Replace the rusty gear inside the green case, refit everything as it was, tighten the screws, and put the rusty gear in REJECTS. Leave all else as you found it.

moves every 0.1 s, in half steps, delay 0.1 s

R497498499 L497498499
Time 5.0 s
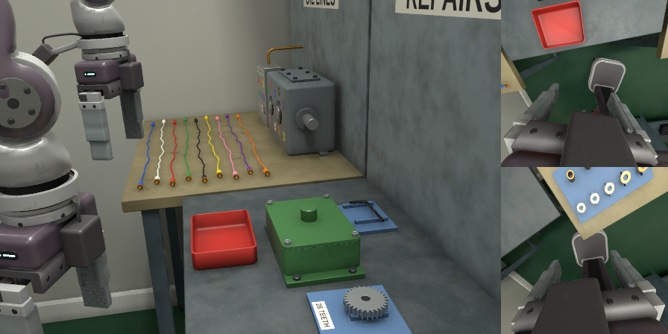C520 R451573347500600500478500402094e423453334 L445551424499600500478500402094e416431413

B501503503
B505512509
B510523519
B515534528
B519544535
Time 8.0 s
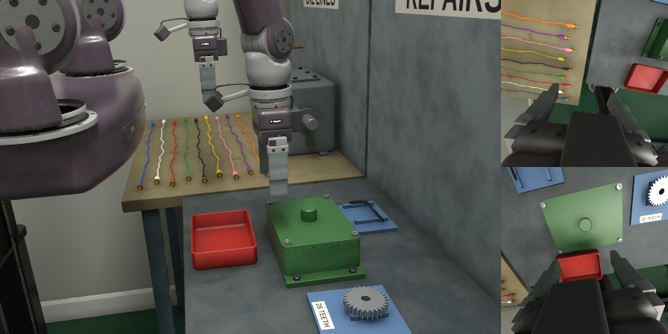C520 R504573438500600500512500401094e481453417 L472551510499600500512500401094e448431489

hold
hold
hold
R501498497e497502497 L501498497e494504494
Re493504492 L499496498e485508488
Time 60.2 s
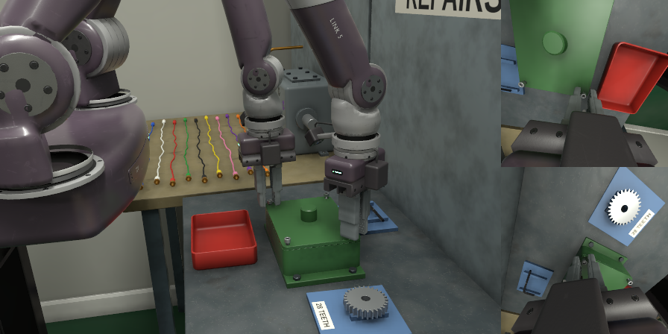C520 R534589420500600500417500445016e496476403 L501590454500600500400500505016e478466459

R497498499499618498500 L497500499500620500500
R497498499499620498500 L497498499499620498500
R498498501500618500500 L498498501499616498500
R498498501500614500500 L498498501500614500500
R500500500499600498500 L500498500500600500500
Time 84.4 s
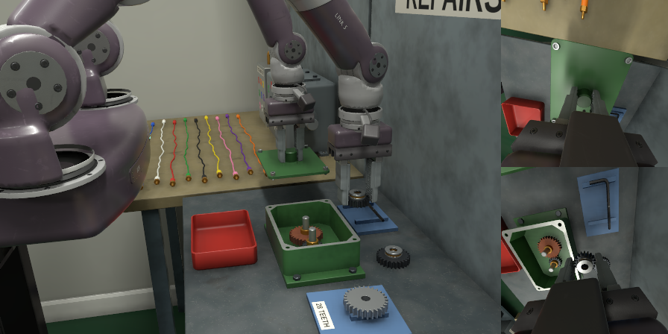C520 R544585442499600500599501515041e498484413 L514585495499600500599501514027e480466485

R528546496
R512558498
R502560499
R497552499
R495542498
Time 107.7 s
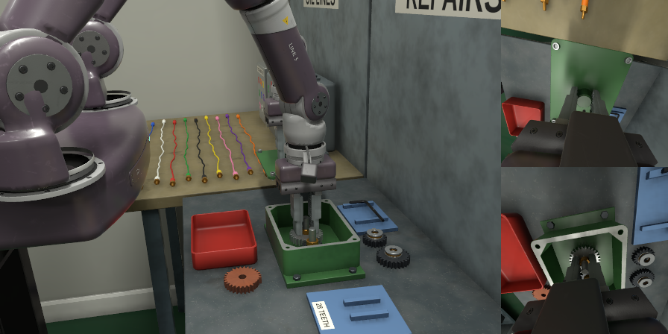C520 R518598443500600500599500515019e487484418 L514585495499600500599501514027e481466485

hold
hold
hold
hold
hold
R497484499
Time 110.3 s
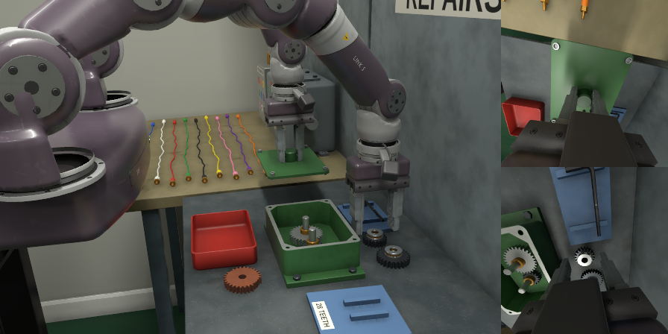C520 R548600442500600500599500515056e502500414 L514585495499600500599501514027e481466485

R497518497
hold
R499500498
R499498498500500500460
R499498498500500500460
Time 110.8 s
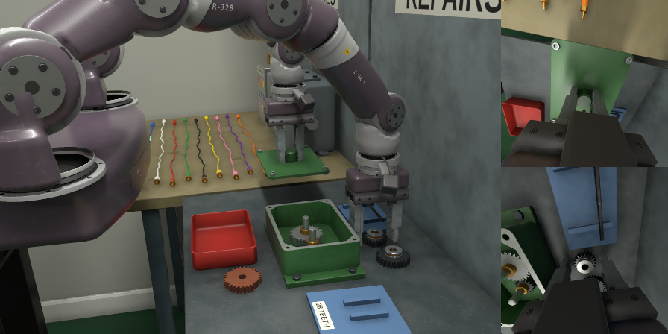C520 R548604441500600500599500515056e502502414 L514585495499600500599501514027e481466485

R497500499500500500460
R497500499500500500490
R497500499500500500490
R497500499500500500490
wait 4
R497484499
R497468499
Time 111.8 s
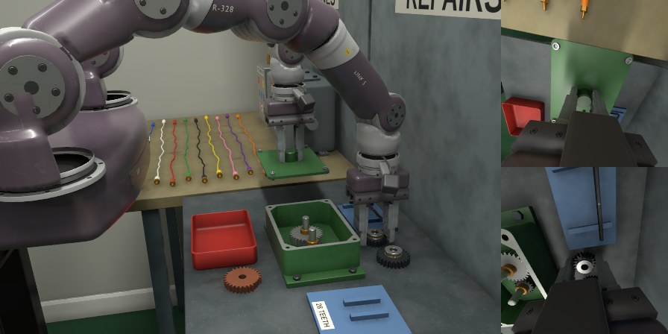C520 R548603441500600500599500515041e502501414 L514585495499600500599501514027e481466485

R499448498
R497438497
R493430498
R487432498
R466450499
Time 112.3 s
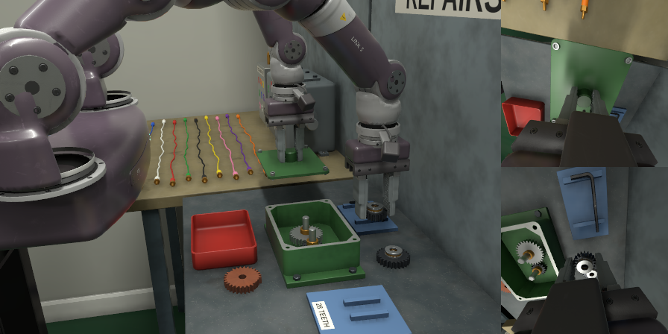C520 R547588441500600500599500515041e499489413 L514585495499600500599501514027e481466485

R445472500
R432488501
R429494502
R430498501
R430500501
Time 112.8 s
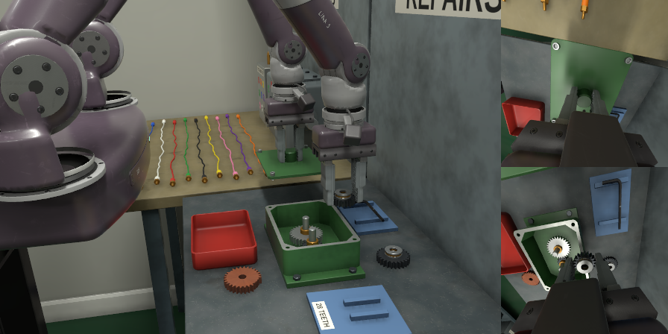C520 R530584442500600500599500515041e489478413 L514585495499600500599501514027e481466485

R432504501
R439508501
R460518500
R481524500
R493518498
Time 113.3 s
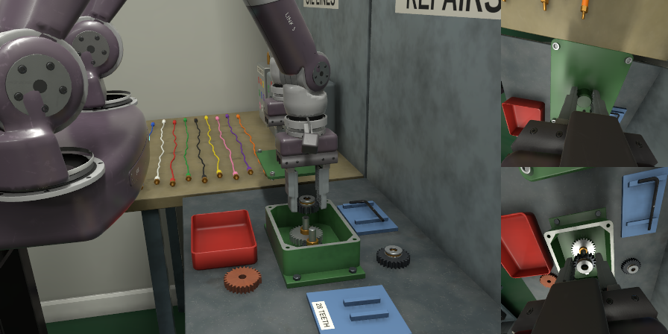C520 R518589443500600499599500515041e485477415 L514585495499600500599501514027e481466485

hold
hold
hold
hold
hold
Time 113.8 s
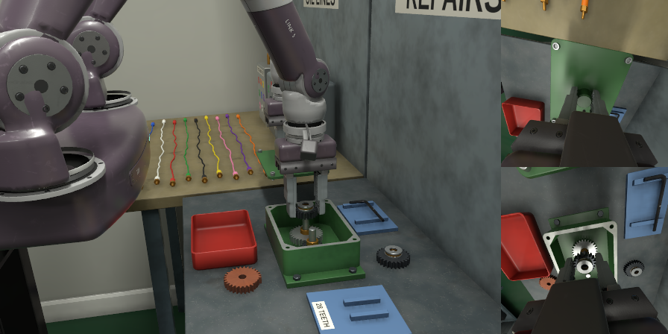C520 R518589443500600499599500515041e485477416 L514585495499600500599501514027e481466485

R497502499
R497508499502500499500
R499512498
R499514498
R497518499
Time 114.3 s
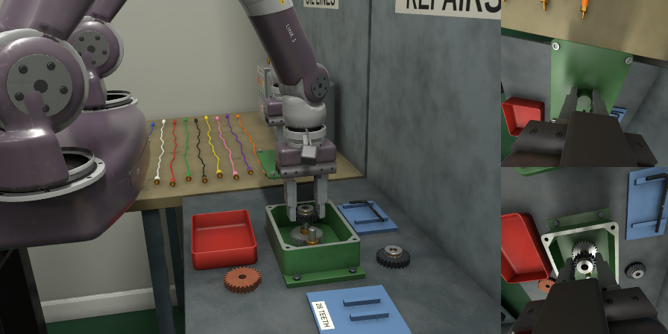C520 R518592443500600500599500515041e486479416 L514585495499600500599501514027e481466485

R497518499
R497516499
R497512499
hold
hold
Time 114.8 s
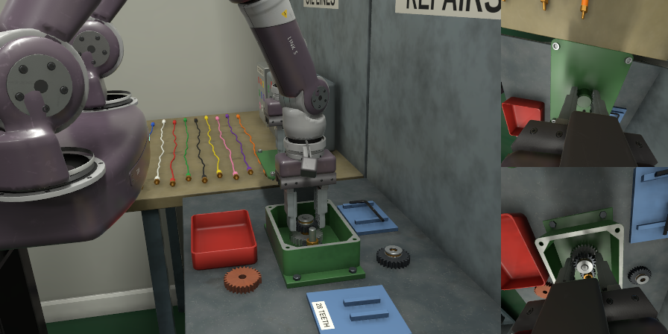C520 R518596443500600500599500515041e487482417 L514585495499600500599501514027e481466485

R499502498500500500510
hold
hold
R497498499
R497492497
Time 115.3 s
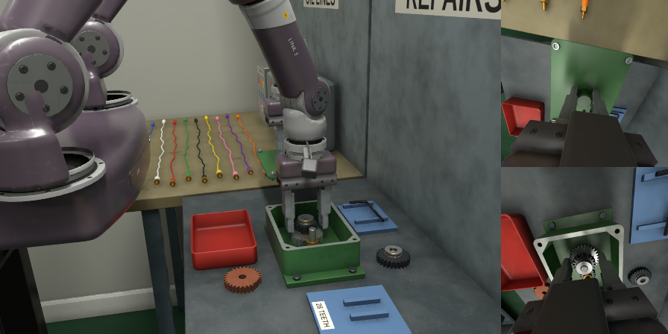C520 R518596443500600500599500515051e487482417 L514585495499600500599501514027e481466485

R497470497
R502448495500500500517
R528446484
R559456468
R580474457
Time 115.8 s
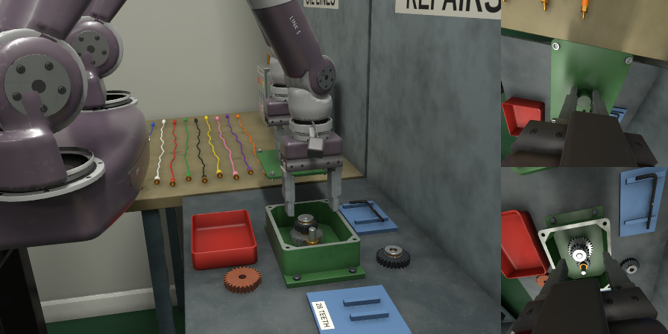C520 R524586440500600500599500515068e487476412 L514585495499600500599501514027e481466485

R589492451
R590498449
R588502450
R574522459
R555542470
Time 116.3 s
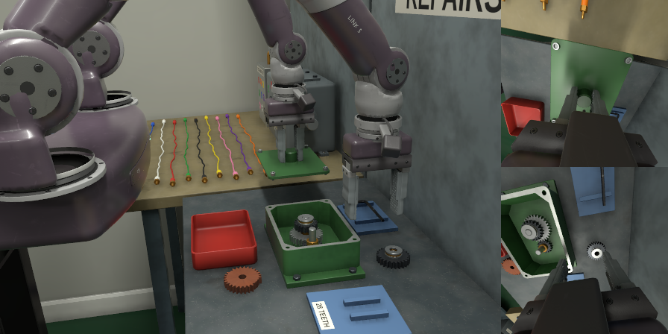C520 R548587428499600500599501515068e500485405 L514585494499600500599501514027e481466485

R530554483
R508556493
R497536499
hold
hold
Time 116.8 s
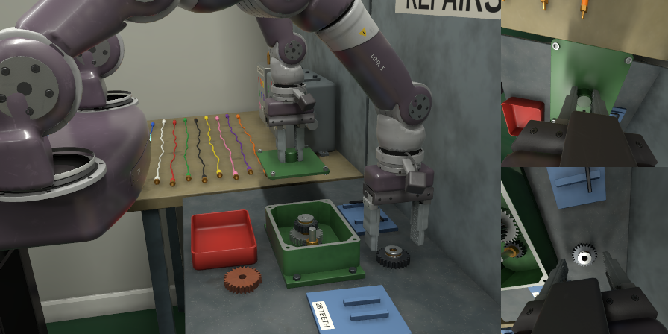C520 R552597426500600500599500515068e504494405 L514585495499600500599501514027e481466485

R497498499
R499502498
R499516498
R497528499
R497528497
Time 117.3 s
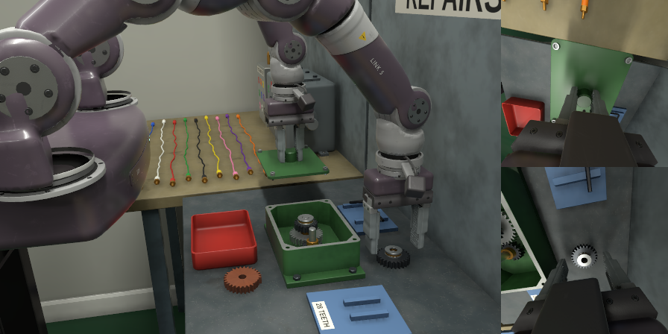C520 R552601426500600500599500515068e505496405 L514585495499600500599501514027e481466485

R497522499
R497512499
hold
R499498498
R497500499500500500460
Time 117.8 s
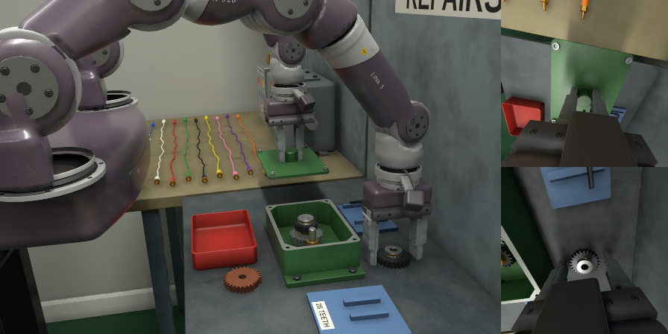C520 R552604426500600500599500515068e505499406 L514585495499600500599501514027e481466485

R497500499500500500460
R497500499500500500460
R497500499500500500490
R497500499500500500490
R497500499500500500490
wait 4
R497484499
R497466499
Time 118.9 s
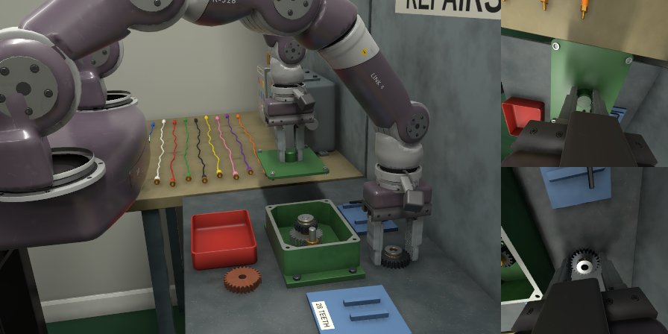C520 R552604426500600500599500515053e505498406 L514585495499600500599501514027e481466485

R499444498
R497432499
R491426499
R482432502
R460454506
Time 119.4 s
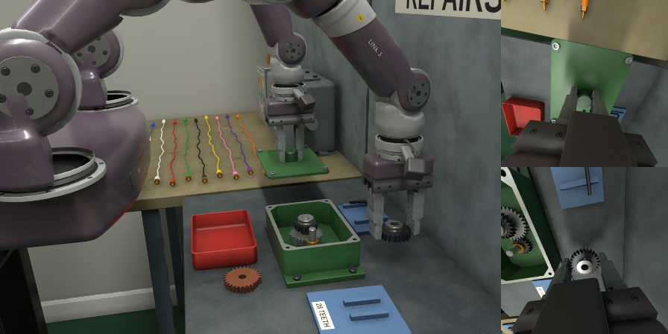C520 R551589426500600500599500515053e501485404 L514585495499600500599501514027e481466485

R440476511
R430490512
R428496513500500500500
R427498511
R427498511e462482507 Le502500499
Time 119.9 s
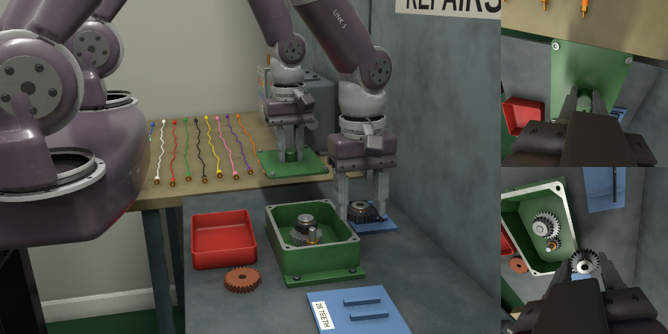C520 R534584429501600500599499515053e491476406 L514585495499600500599501514027e481466485

R430502512
R436508510
R458518507
R479526501
R493516498
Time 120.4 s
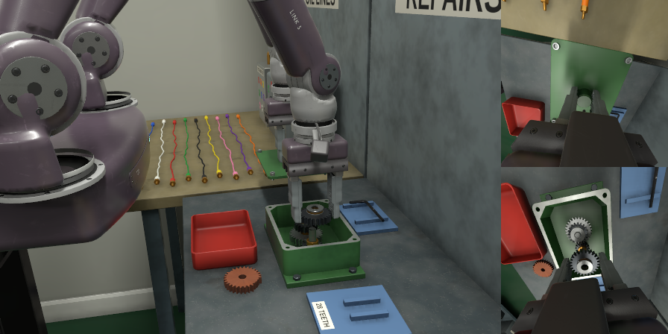C520 R519588431500600499599500515053e485475409 L514585495499600500599501514027e481466485

R497504499
hold
hold
hold
hold
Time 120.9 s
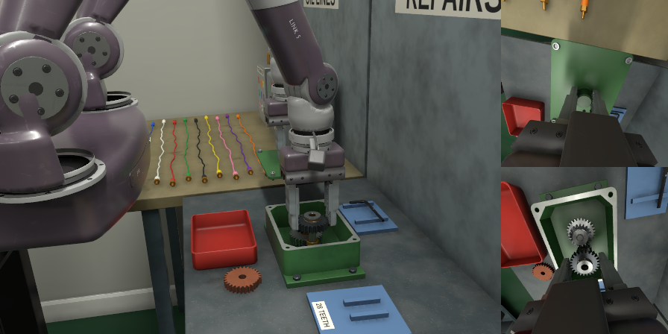C520 R519589432500600500599500515053e486475409 L514585495499600500599501514027e481466485

R499502498502502499500
R499508498
R497512499
R497514499500500500500
R497514499
